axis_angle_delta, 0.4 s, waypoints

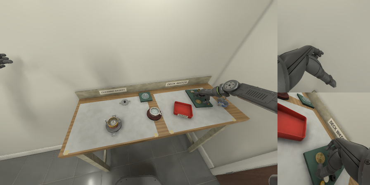R 553 -443 28, 0 0 -100, 82 58 0, 30, tips 13 10 91, 13 69 91, 6 36 63, -8 34 56, -18 33 51. L 500 501 367, 79 -58 -22, -58 -81 3, 81, tips 13 10 103, 18 -89 104, 3 -90 105, -11 -90 102, -24 -88 86. Base. Camera 135 -3 520, 72 -2 -69, -3 -100 0

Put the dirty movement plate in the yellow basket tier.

right position: 0.0 0.0 -2.0; gripper: 3.0; thumb: 0.0 0.0 0.0; index: 0.0 0.0 0.0; middle: 0.0 0.0 0.0; ring: 0.0 0.0 0.0; little: 0.0 0.0 0.0
left position: 0.0 0.0 0.0; rotation: -0.98 -0.19 0.08 0.1
base: 0.0 0.0 0.0
